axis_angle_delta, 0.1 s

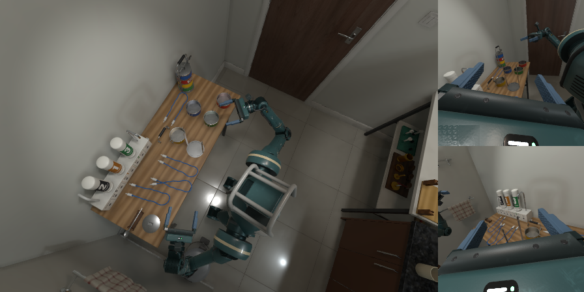R 344 -363 384, 76 65 -7, 65 -76 -1, 110. L 315 172 424, 28 -96 -7, -89 -23 -39, 110. Base. Camera 218 111 1375, 8 -29 -95, -91 -41 5

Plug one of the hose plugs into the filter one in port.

right position: -0.1 -0.1 0.0; rotation: 0.83 -0.53 0.18 0.1
left position: -0.1 -0.1 0.0; rotation: 0.58 -0.68 0.45 0.1
base: 2.1 1.7 -1.3
